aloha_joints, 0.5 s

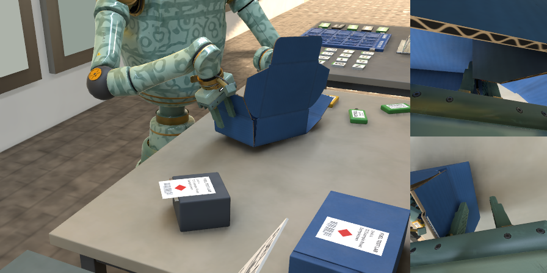R joints 45 35 -38 105 108 -117 82, 461 -158 109, 0 39 -92, 7 -92 -39, 40. L joints 39 22 -56 108 55 -117 -81, 471 105 30, 43 5 -90, -6 100 3, 14. Torso joints 328. Base. Camera 1364 -1010 589, -70 60 -40, 65 76 0
[0.672, 0.392, -0.984, 1.893, 0.953, -2.036, -1.405, 0.13, 0.786, 0.617, -0.661, 1.833, 1.889, -2.038, 1.423, 0.37, 0.328, 0.000, 0.000, 0.000]

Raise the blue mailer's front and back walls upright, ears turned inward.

[0.677, 0.390, -0.991, 1.888, 0.948, -2.056, -1.390, 0.08, 0.756, 0.606, -0.657, 1.830, 1.839, -1.976, 1.366, 0.50, 0.328, 0.000, 0.000, 0.002]
